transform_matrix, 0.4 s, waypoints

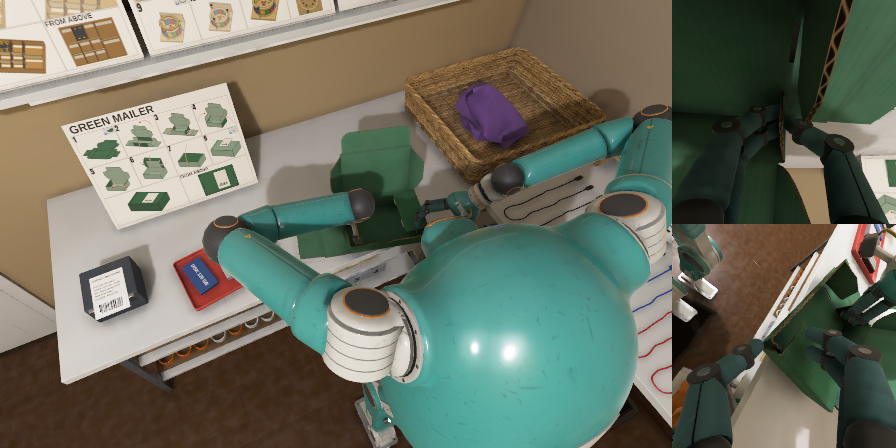R 316 -106 77, 16 62 -77, 64 53 56, 46, tips 0 -32 146, 12 31 147, -12 31 147. L 454 78 37, 48 -7 -88, 15 99 0, 0, tips 0 6 144, 12 -8 146, -12 -7 145. Base. Camera -119 346 936, 52 -22 -83, -37 -93 2
right matrix: -0.752 0.638 0.164 0.316 0.582 0.526 0.620 -0.106 0.309 0.562 -0.767 0.077; gripper: 0.046; thumb: 0.000 -0.032 0.146; index: 0.012 0.031 0.147; middle: -0.012 0.031 0.147
left matrix: -0.865 0.149 0.478 0.454 0.130 0.989 -0.072 0.078 -0.484 0.000 -0.875 0.037; gripper: 0.000; thumb: 0.000 0.006 0.144; index: 0.012 -0.008 0.146; middle: -0.012 -0.007 0.145
base: 0.000 0.000 0.000

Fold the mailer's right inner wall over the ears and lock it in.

right matrix: -0.637 0.739 0.221 0.313 0.635 0.341 0.693 -0.099 0.437 0.581 -0.687 0.074; middle: -0.012 0.031 0.146
left matrix: -0.869 0.152 0.471 0.455 0.135 0.988 -0.070 0.077 -0.476 0.003 -0.879 0.032; thumb: 0.000 -0.015 0.132; index: 0.012 0.016 0.131; middle: -0.012 0.009 0.138
